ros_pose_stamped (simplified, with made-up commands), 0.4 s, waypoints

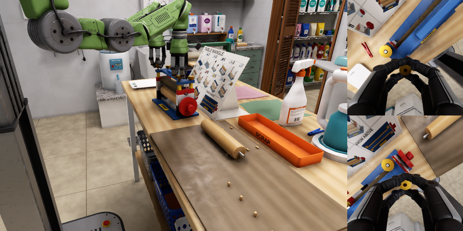R 529 12 199, 0 0 -100, -61 -79 0, 0, tips 19 -2 144, 18 4 145, -18 2 145, -18 -3 145. L 520 261 196, 0 0 -100, -71 -70 0, 0, tips 19 6 146, 18 -1 144, -18 -7 147, -18 5 146. Base. Camera 140 -877 443, 34 85 -40, 92 -38 -1
right_pose: {position: {x: 0.5292, y: 0.0116, z: 0.1986}, orientation: {x: -0.947, y: 0.322, z: 0.001, w: 0.002}}
right_gripper: {position: 0.0000}
right_thumb: {thumb_x: 0.0187, thumb_y: -0.0025, thumb_z: 0.1444}
right_index: {index_x: 0.0184, index_y: 0.0037, index_z: 0.1453}
right_middle: {middle_x: -0.0184, middle_y: 0.0024, middle_z: 0.1446}
right_ring: {ring_x: -0.0184, ring_y: -0.0034, ring_z: 0.1448}
left_pose: {position: {x: 0.5196, y: 0.2609, z: 0.1962}, orientation: {x: 0.923, y: -0.384, z: 0.000, w: 0.002}}
left_gripper: {position: 0.0000}
left_thumb: {thumb_x: 0.0190, thumb_y: 0.0063, thumb_z: 0.1459}
left_index: {index_x: 0.0184, index_y: -0.0011, index_z: 0.1443}
left_middle: {middle_x: -0.0184, middle_y: -0.0066, middle_z: 0.1466}
left_ring: {ring_x: -0.0184, ring_y: 0.0046, ring_z: 0.1459}
base: {forward: 0.0000, left: 0.0000, turn_left: 0.000}

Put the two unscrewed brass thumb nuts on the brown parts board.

right_pose: {position: {x: 0.5298, y: 0.0115, z: 0.2014}, orientation: {x: -0.946, y: 0.326, z: 0.001, w: 0.002}}
right_thumb: {thumb_x: 0.0188, thumb_y: 0.0024, thumb_z: 0.1435}
right_index: {index_x: 0.0184, index_y: -0.0045, index_z: 0.1412}
right_middle: {middle_x: -0.0184, middle_y: -0.0048, middle_z: 0.1416}
right_ring: {ring_x: -0.0184, ring_y: 0.0034, ring_z: 0.1418}
left_pose: {position: {x: 0.5200, y: 0.2607, z: 0.1987}, orientation: {x: 0.923, y: -0.384, z: 0.000, w: 0.002}}
left_thumb: {thumb_x: 0.0181, thumb_y: 0.0004, thumb_z: 0.1429}
left_index: {index_x: 0.0184, index_y: 0.0049, index_z: 0.1414}
left_middle: {middle_x: -0.0184, middle_y: 0.0054, middle_z: 0.1416}
left_ring: {ring_x: -0.0184, ring_y: -0.0045, ring_z: 0.1418}
base: {forward: 0.0001, left: -0.0001, turn_left: 0.000}
